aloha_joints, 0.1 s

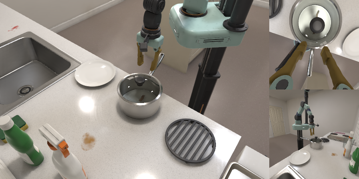R joints -42 33 116 1 26 -10, 279 201 177, 7 7 -99, 78 -63 1, 40. Torso joints 938. Camera 378 806 666, -6 -69 -72, -100 9 -1
[-0.739, 0.569, 2.017, 0.011, 0.453, -0.166, 0.40, 0.938]

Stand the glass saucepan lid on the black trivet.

[-0.772, 0.615, 1.899, 0.017, 0.437, -0.049, 0.68, 0.938]
